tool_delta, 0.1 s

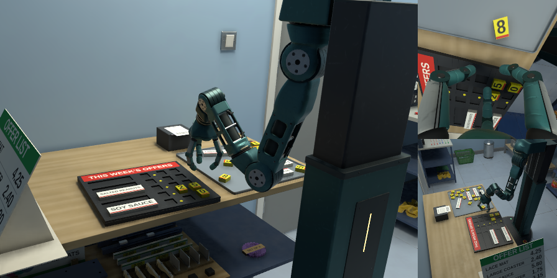R 2 518 1276, -1 100 0, 25 0 -97, 52, tips 0 -34 152, 30 17 153, -30 17 153. Base. Camera 1377, 2 32 95, 100 -5 0

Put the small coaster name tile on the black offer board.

R568486499500501530499t500500500i499500500m500500500 B500500500
